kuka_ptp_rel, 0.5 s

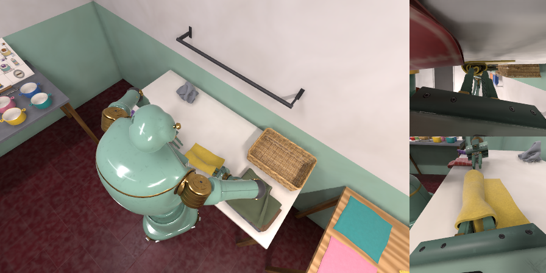R joints 65 38 -138 78 21 52 164, 324 -138 39, 1 92 -39, 97 9 24, 19. L joints 66 37 -139 79 23 51 164, 319 132 38, 0 -92 -40, 97 -9 22, 19. Torso joints 428. Base. Camera -129 -369 1288, 43 29 -86, 64 -77 6

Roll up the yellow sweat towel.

R: PTP_REL {A1 1.57, A2 2.30, A3 -1.34, A4 0.40, A5 -2.29, A6 3.10, A7 0.23}
L: PTP_REL {A1 1.21, A2 2.20, A3 -1.10, A4 -0.02, A5 -2.53, A6 3.68, A7 -0.20}
